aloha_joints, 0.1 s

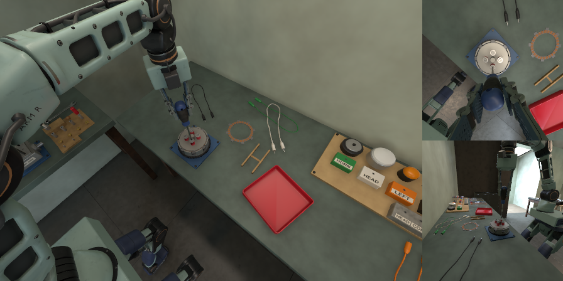R joints 12 22 33 80 -13 82 -41, 519 98 255, -2 -2 -100, 88 -47 0, 31. Torso joints 301. Base. Camera 316 -253 689, 35 41 -84, 66 -75 -9
[0.210, 0.390, 0.579, 1.404, -0.226, 1.431, -0.710, 0.23, 0.301, 0.000, 0.000, 0.000]

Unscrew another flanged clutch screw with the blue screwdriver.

[0.271, 0.400, 0.665, 1.419, -0.267, 1.424, -1.197, 0.01, 0.301, 0.000, 0.000, 0.000]
